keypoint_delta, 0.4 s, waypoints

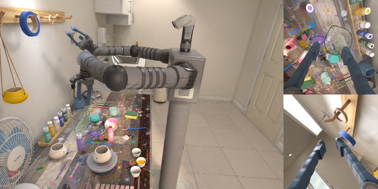R -435 84 1137, -39 -58 -71, -76 64 -10, 26. L -324 454 926, -18 98 5, -82 -18 55, 56. Camera 714, 2 39 92, 100 -5 0

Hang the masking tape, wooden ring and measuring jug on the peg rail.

R500500500 L492597510528512496531495497
